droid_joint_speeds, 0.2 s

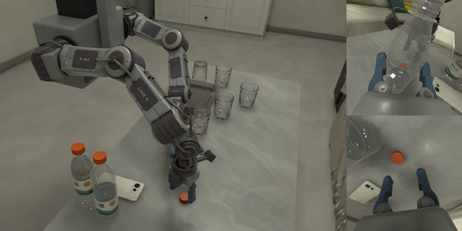R joints 105 -3 -40 57 -53 -37 -39, 499 -301 72, 0 0 -100, 93 -37 0, 52. L joints 89 -11 43 68 -24 24 -68, 472 -197 123, 54 -82 -21, -84 -55 -1, 72. Torso joints 121. Base. Camera 649 -804 701, -28 77 -58, 93 37 3

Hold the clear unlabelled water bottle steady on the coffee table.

[0.00, 0.00, 0.00, 0.00, 0.00, 0.00, 0.00, 0.28, 0.00, 0.00, 0.00, 0.00, 0.00, 0.00, 0.00, 0.24, 0.000, 0.000, 0.000, 0.00]
